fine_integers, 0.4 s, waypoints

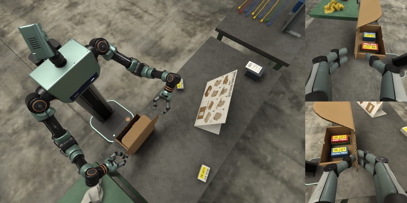R 563 -170 1001, 12 76 -64, 99 -11 5, 0, tips 0 -7 145, 12 7 146, -12 7 146. L 564 197 1035, 7 -77 -64, -100 -5 -5, 42, tips 0 30 145, 12 -29 147, -12 -29 147. Base. Camera 825 -113 2093, -29 29 -91, 79 61 -6
56335,-16993,100093,-18026,-16563,-8965,0,0,-749,14482,1151,723,14593,-1152,698,14642,56437,19707,103492,17475,-16928,8681,4186,0,2996,14520,1152,-2918,14670,-1152,-2882,14660,0,0,0

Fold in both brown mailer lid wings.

56259,-16976,100150,-18029,-16561,-8959,0,0,832,13648,1152,-444,14056,-1151,-665,13991,56657,18520,102334,17374,-17048,8669,3351,0,2596,14520,1152,-2418,14670,-1151,-2382,14660,0,-3,-4
